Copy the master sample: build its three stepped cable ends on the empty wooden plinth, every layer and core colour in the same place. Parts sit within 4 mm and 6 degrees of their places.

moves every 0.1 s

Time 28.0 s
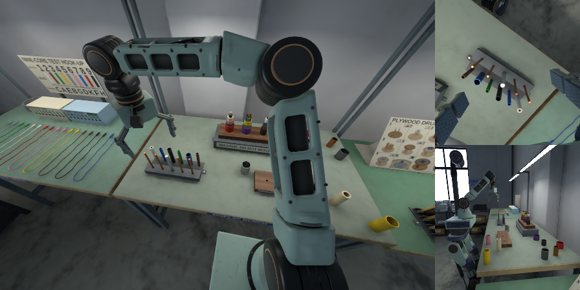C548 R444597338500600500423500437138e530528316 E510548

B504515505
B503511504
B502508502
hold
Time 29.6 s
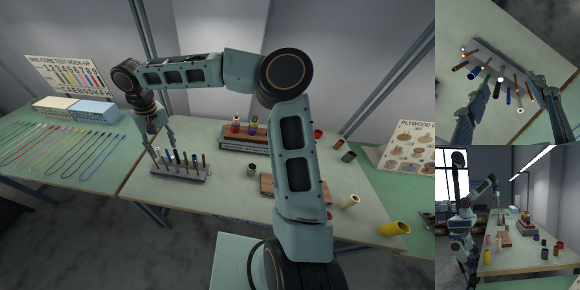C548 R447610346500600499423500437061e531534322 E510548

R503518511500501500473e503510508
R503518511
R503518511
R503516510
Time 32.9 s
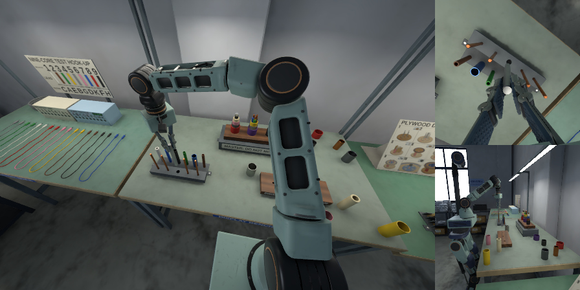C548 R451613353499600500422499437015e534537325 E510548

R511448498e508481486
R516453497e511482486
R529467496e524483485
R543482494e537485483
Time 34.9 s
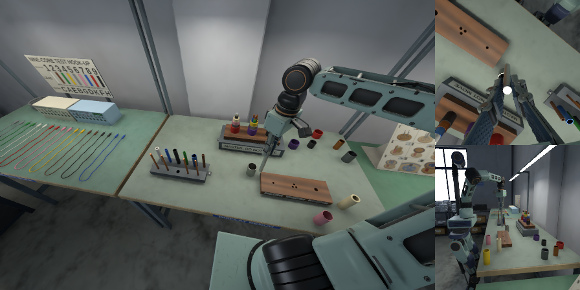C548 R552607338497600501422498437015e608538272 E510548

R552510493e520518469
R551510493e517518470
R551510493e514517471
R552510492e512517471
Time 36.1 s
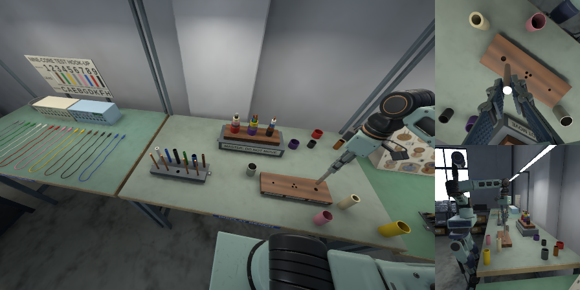C548 R617620328497600501422499437015e622560241 E510548

R517503498
hold
hold
hold
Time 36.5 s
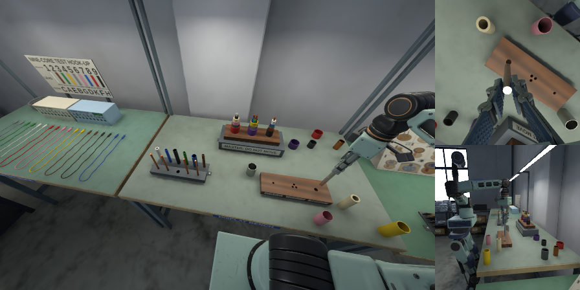C548 R619621327498600501422499437015e622562240 E510548

R499511499
R498522497
R498522498
R499515499
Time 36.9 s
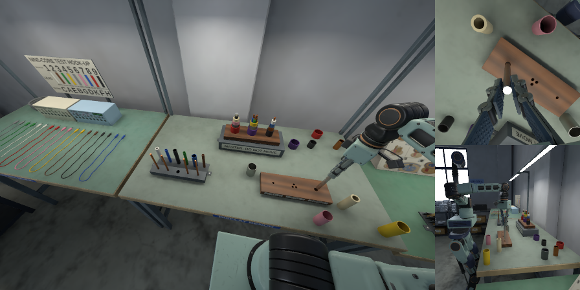C548 R619629327498600501422499437015e623564239 E510548

R499511500
R500509499e502507499
R500508500e502507499
R500507500e501505499
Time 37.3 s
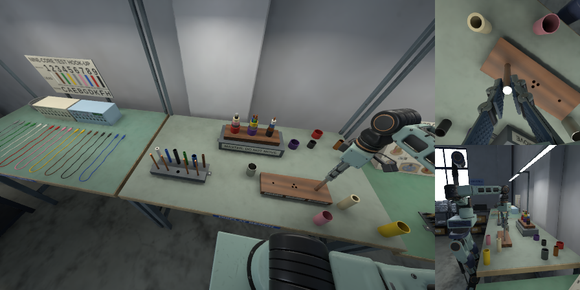C548 R619633327498600501422499437015e624567239 E510548

R500504500
hold
R500500500
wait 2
R500504500
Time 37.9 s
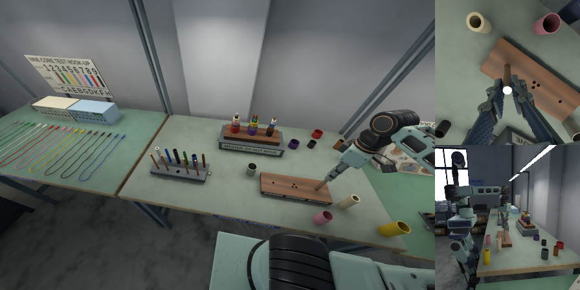C548 R619633327498600501422499437015e624567239 E510548

R500507500
R500508500
R500506499501500499514
R500503499
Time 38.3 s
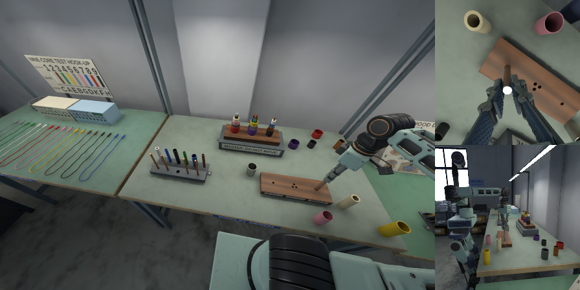C548 R619637326499600501422500437015e624568238 E510548

R500501500500500500500
hold
hold
hold
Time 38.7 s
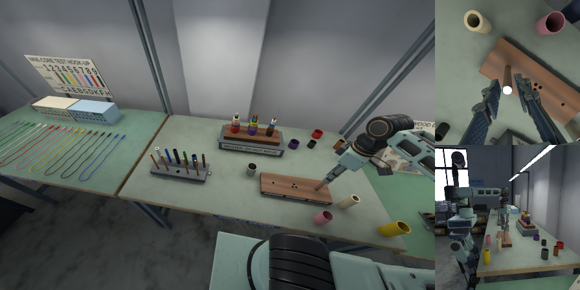C548 R619637327499600501422500437029e624568238 E510548

R499486500500500500510
R497473502e497487502
R486468504e497486506
R473472507e496483511
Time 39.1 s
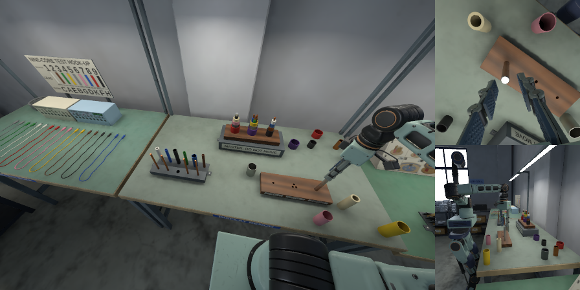C548 R616628328499600502422500437039e623564239 E510548

R460483510e497485516
R451494513e498489521
R448500513e498490525
R447500513e497490528
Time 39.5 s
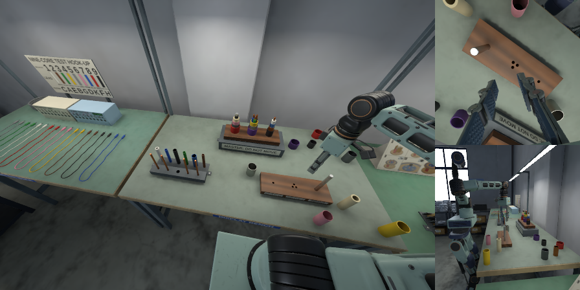C548 R596623333499600501422500437039e622558248 E510548

R448500513e495490531
R447500513e494491534
R447500513
R447500513
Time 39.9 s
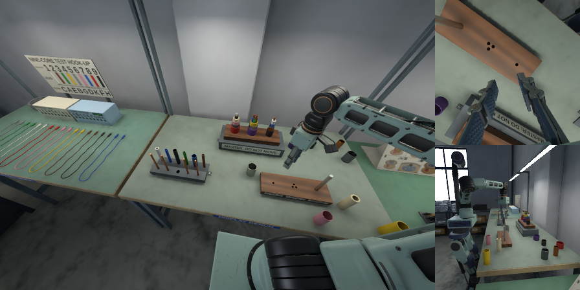C548 R573623339500600501422500437039e619553263 E510548

R448501513e486490539
R449501513e485493540
R448500513e481492541
R448500513e478491540
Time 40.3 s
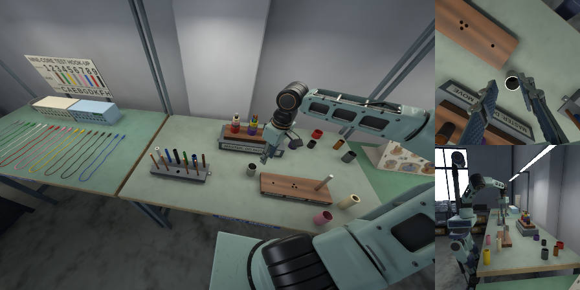C548 R551623344500600500422500437039e611548281 E510548

R447500513500500501500e474492541
R448500513e472493540
R447500513e469494539
R448500513e466496537
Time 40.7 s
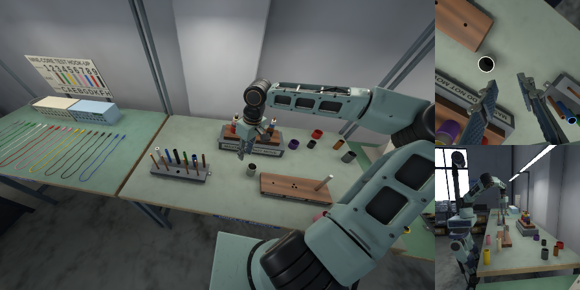C548 R527624350500600500422500438039e598544300 E510548

R448500513e464498535
R447500513e462499533
R448500513500500501500e461500531
R449500513e460502528
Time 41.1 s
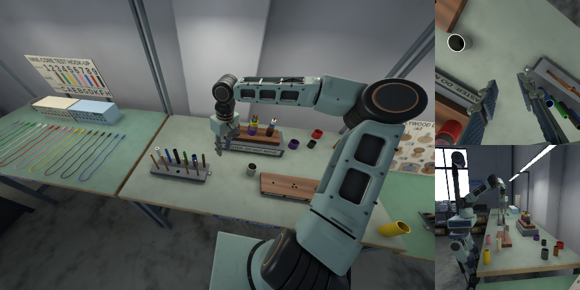C548 R504624356500600499422499438039e581544315 E510548

R449500513e458504526
R448500513e456506524
R448502513e455507521
R448504513e454509519
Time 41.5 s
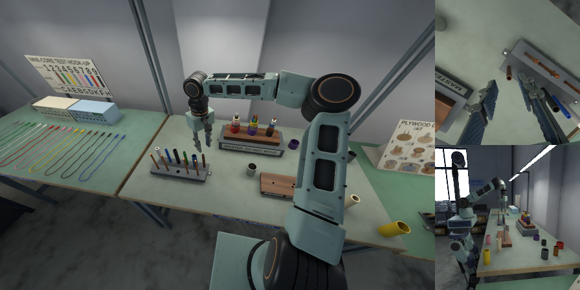C548 R482624362500600498422499438039e561546327 E510548

R448506513e453512517
R448508513e452514514
R449509513e451515511
R451508513e453515507
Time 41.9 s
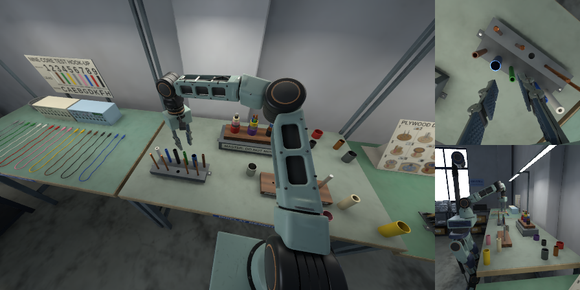C548 R459627368500600498422499438039e539552333 E510548

R459507511e460514504
R470505508
R484503505
hold
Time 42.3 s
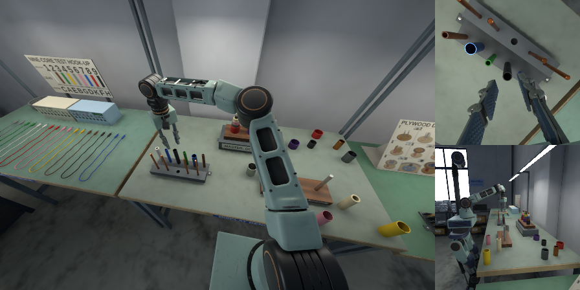C548 R446630371500600498422499438039e524557334 E510548

R501500501
hold
R500501500
R500510501
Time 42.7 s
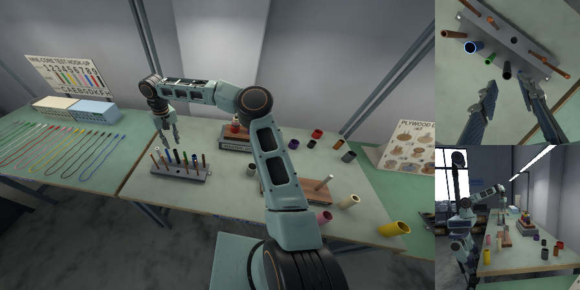C548 R445630371500600499422499437039e525557334 E510548

R501520501
R500526500
R500526500e503513505
R500523500
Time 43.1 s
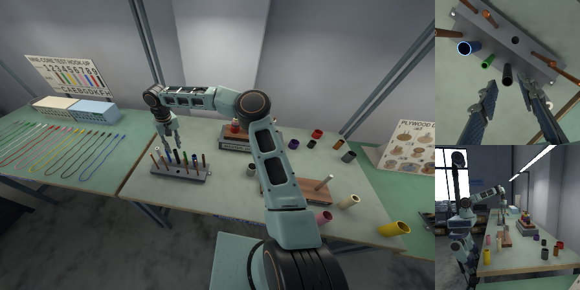C548 R446640372500600499422499437039e525561336 E510548

R501519500
R500514500
R500510500
R500506500
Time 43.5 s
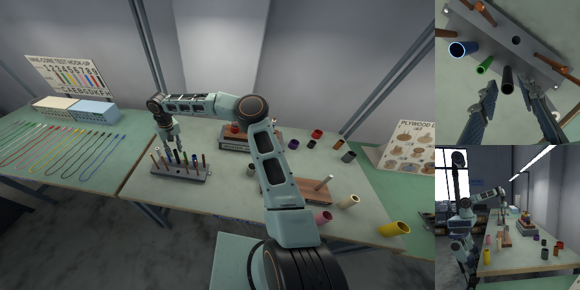C548 R446647371500600499422499438039e525564337 E510548

hold
hold
hold
R500499500500500500472
hold
